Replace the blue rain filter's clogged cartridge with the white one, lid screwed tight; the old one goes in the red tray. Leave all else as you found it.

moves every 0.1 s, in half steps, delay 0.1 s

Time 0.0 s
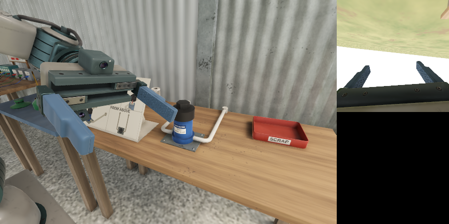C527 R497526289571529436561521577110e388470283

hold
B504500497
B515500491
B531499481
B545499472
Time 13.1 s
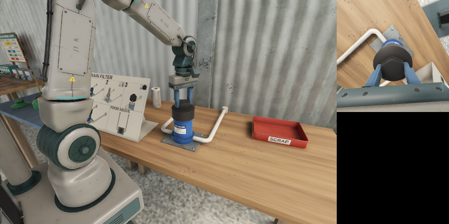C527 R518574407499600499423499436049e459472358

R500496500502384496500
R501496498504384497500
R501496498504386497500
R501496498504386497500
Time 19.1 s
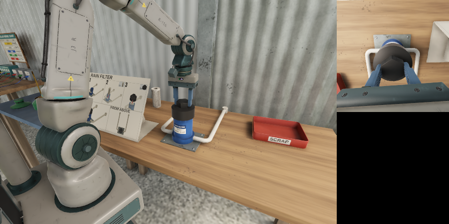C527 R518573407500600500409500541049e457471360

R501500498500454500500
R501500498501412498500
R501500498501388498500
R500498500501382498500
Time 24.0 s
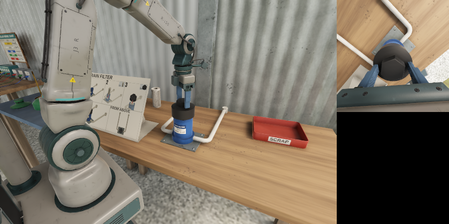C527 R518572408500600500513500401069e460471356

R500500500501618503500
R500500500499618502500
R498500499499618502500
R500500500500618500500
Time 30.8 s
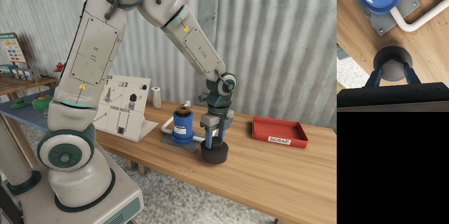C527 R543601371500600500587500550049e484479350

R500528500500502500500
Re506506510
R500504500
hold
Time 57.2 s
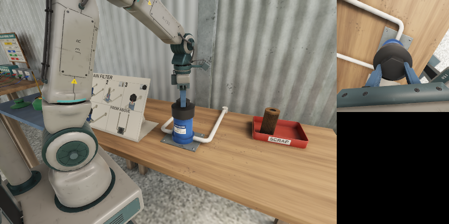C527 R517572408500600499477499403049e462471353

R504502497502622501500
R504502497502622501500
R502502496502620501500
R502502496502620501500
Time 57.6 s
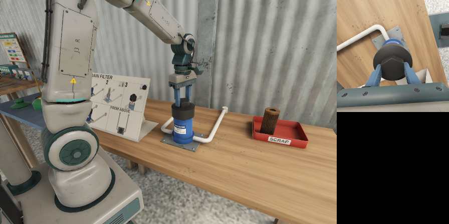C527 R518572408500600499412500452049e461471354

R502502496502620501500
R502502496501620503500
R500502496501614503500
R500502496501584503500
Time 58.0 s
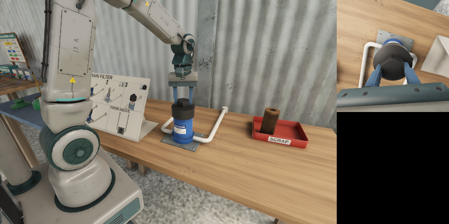C527 R518572408501600500406501533049e460471356

R499502497501550503500
R499502497501530503500
R499502497501526503500
R499504497501526503500e485502524
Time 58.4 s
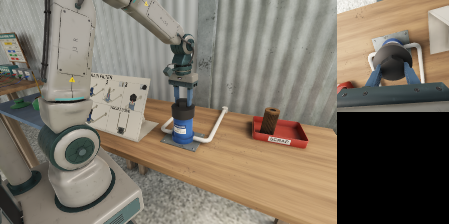C527 R518572408501600500423501563049e459471356

R499504497501524503500e474504536
hold
R499502497501506503500
hold
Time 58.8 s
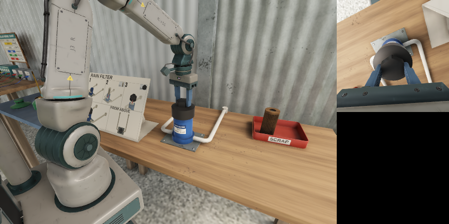C527 R518572408501600500431501573049e455472360

hold
R498502499501500503520
R498500499501494503500
R498498499501472503500
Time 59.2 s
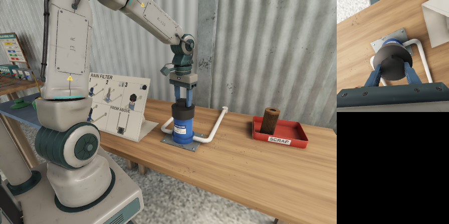C527 R518573408501600500432501573069e456472360

R500498500500442500500
R501498498501414498500
R500500500501394498500
R498500499501386498500
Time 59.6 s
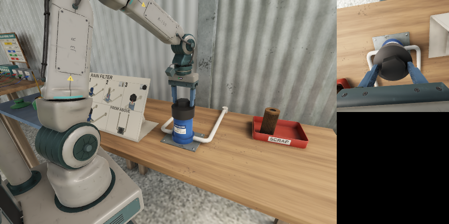C527 R518572408500600500407500536069e456471359

R500500500499382497500
R500498500499382497500
R500498500500384500500
R501500498500384500500
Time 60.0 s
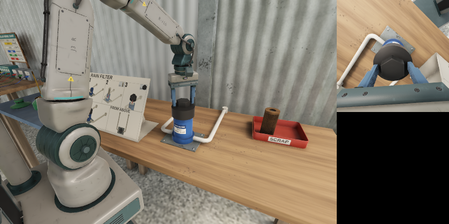C527 R518572408501600500410501455069e458471358

R501502498500382500500
R500500500501382498500
R500500500501384498500
R500500500501384498500
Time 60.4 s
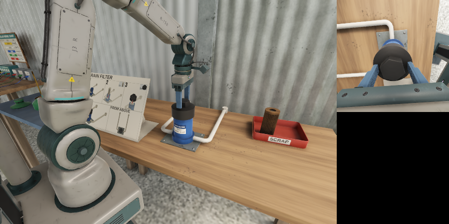C527 R518572408500600500472500404069e459471356

R501500498499384497500
R501500498499382497500
R500500500498382499500
R500500500500384500500
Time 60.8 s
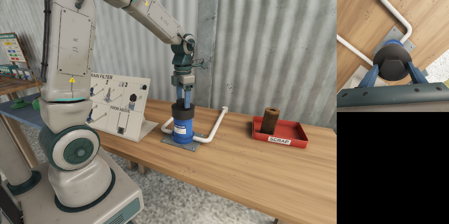C527 R518572407500600500551500414069e460471355

R500500500500384500500
R500500500501382498500
R500500500501382498500
R500500500499384497500
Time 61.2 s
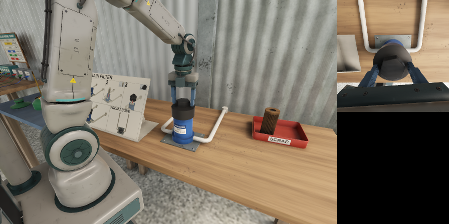C527 R518572408500600500598500480069e462471354

R500500500499384497500
R500500500501382498500
R500500500500382500500
R501500498500384500500
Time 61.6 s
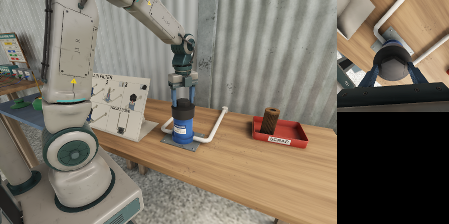C527 R518572407500600500581500558069e463471352

R500500500499384497500
R500500500501384498500
R500500500501382498500
R501500498500382500500
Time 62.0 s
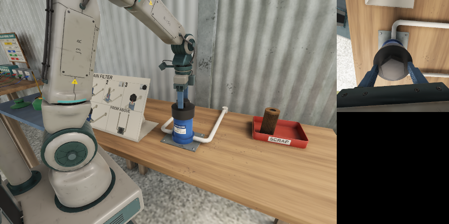C527 R518572407500600500513500599069e464471351

R500500500499388497500
R500500500501414498500
R500500500500440500500
R500500500500456500500e509502491
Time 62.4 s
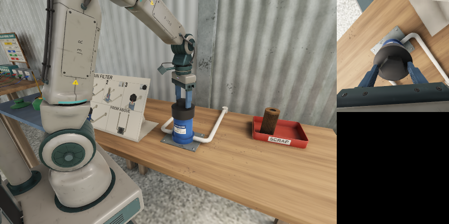C527 R518572407500600500447500585069e465471350

R500500500500468500500e514502487
R499500497500484500500
hold
R499500502
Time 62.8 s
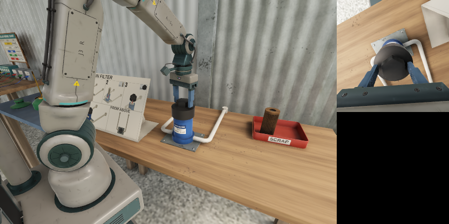C527 R518572407500600500432500573069e467472348

hold
hold
R500500500500500500471
hold
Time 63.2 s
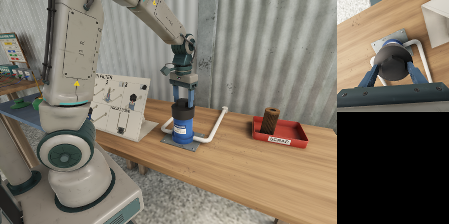C527 R518572407500600500432500573068e467472348

hold
hold
R501500498500504500500
R501500498500528500500
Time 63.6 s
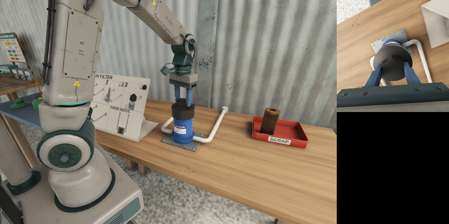C527 R518572408500600500432500574049e467472348

R501500498500558500500
R501502498500588500500
R501502498500606500500
R501502498499616502500
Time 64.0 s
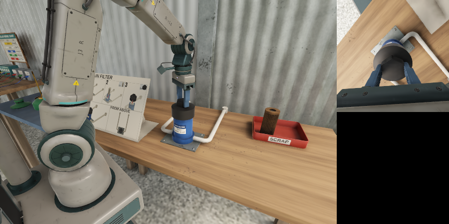C527 R518573408500600500480500598049e466471350

R501502498501618503500
R501502498501618503500
R501502498501618503500
R501502498501618503500
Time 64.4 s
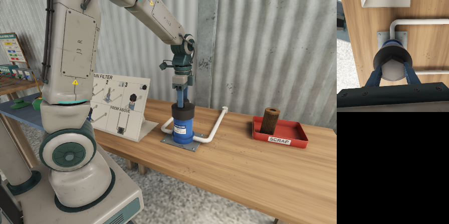C527 R518573408501600500558500581049e464471351

R501502498501618503500
R501502498501618503500
R501502498501618503500
R501502498501618503500
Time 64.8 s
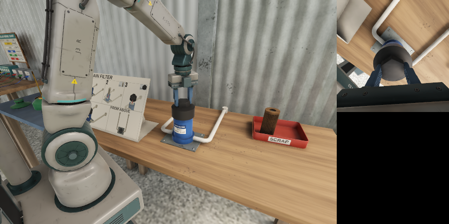C527 R518573408501600500599499512049e463471353

R501502498501618503500
R501504498501620503500
R501504498501620503500
R501504498503618504500
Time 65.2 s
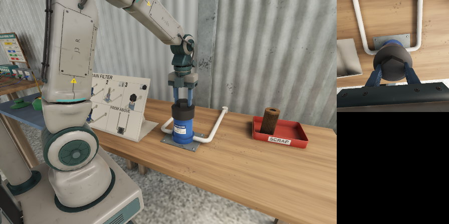C527 R518573408501600499576498435049e462471354

R501504498503618504500
R501504498503618504500
R501504498503618504500
R501504498504618502500
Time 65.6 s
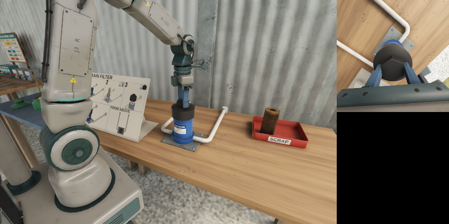C527 R518573408500600499504499400049e461471356

R501504498504618502500
R501504498504618502500
R501504498502618501500
R501504498502618501500
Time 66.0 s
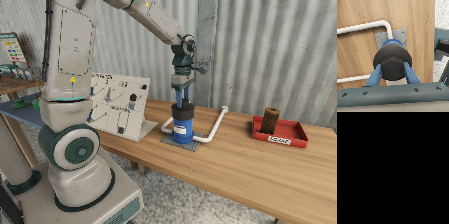C527 R518573408500600499429500429049e460471357

R500506500502618501500
R500506500502618501500
R500506500501618503500
R500506500501618503500
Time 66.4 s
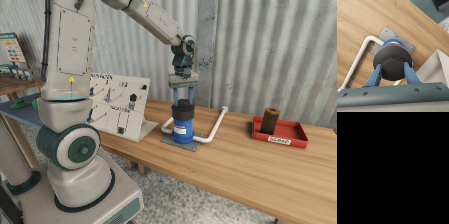C527 R518573407501600500400501504049e458471358

R500506500501614503500
R500506500501594503500
R500506500501570503500
R500506500501550503500e491504516
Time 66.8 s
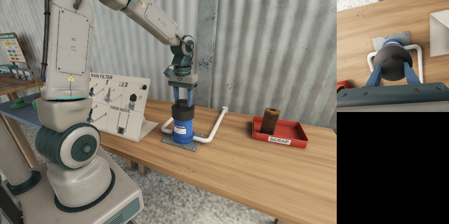C527 R518573408501600499424501564049e457472359

hold
R500506500501510503500
hold
hold
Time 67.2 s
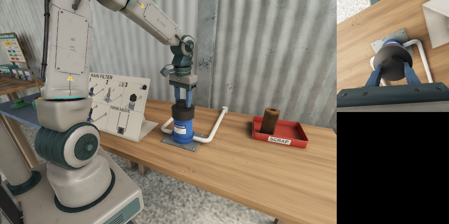C527 R518573407501600499432501573049e455472361

R501504498501500503520
R501502498501494503500
R500500500502470501500
R499498502502442501500
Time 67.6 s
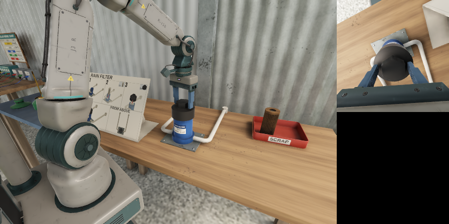C527 R518574407500600499427501568069e456472361

R499498502500414500500
R502500501500394500500
R500500500501384498500
R498500499501382498500
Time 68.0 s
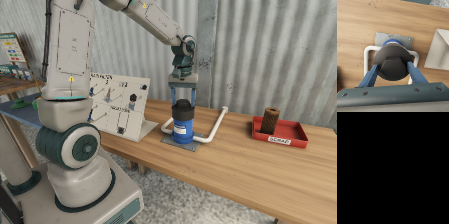C527 R518573408500600500400500506069e457472359

R500500500501382498500
R500500500500384500500
R500500500501384498500
R500500500501384498500
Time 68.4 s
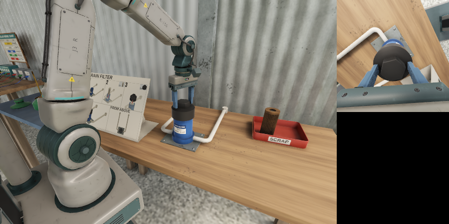C527 R518574407500600500428500431069e458471358

R500500500501382498500
R500500500498382499500
R501500498498384499500
R501500498501384498500
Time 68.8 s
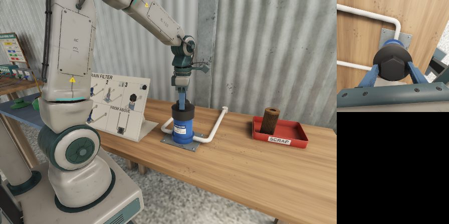C527 R518574407500600500502500400069e460471356

R500500500501384498500
R500500500501382498500
R500500500498382499500
R502500501498384499500
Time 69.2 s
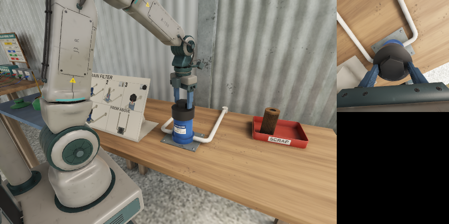C527 R518574407500600500575500434069e461471355

R500500500501384498500
R500500500501382498500
R501500498501382498500
R500500500498384499500
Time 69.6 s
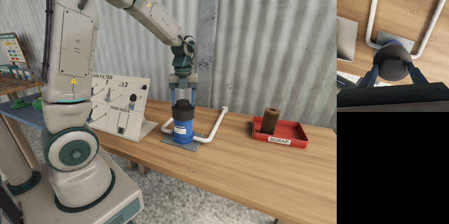C527 R518574407500600500599500510069e462471354

R500500500498384499500
R500500500501382498500
R500500500501382498500
R500500500501384498500
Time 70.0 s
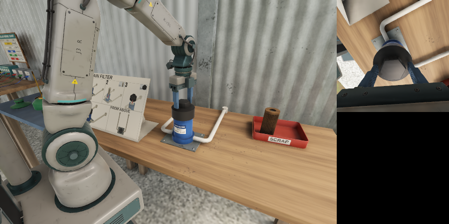C527 R518574407500600500560500580069e464471352

R500500500498384499500
R500500500498384499500
R500500500501382498500
R500500500501386498500
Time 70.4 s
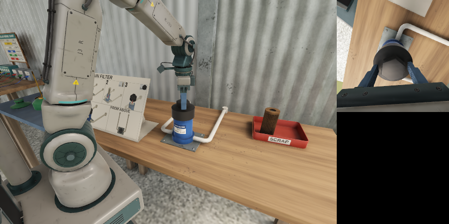C527 R518574408500600500483500598069e465472351

R501500498500400500500
R500500500500422500500e513500489
R500500500500454500500
hold
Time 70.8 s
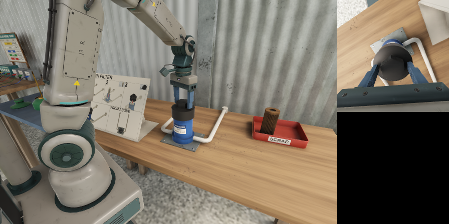C527 R518574407500600500433500574069e467472349

hold
R500500500500500500500
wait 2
R500500500500500500471
hold
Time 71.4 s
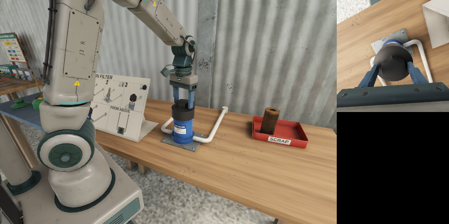C527 R518574407500600500432500573069e467472349

hold
hold
R501500498500508500500
R501500498500546500500
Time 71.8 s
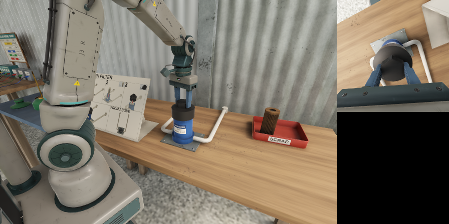C527 R518574408500600500432500573049e467472349

R501500498500588500500
R501500498500612500500
R501502498499618502500
R501502498501618503500
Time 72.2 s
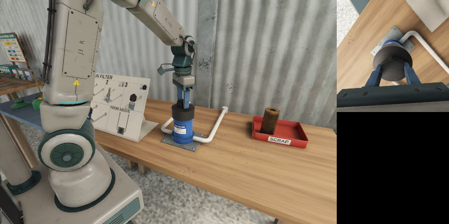C527 R518574408500600500485500599049e466471351

R501502498501618503500
R501502498501618503500
R501502498501618503500
R501502498501616503500
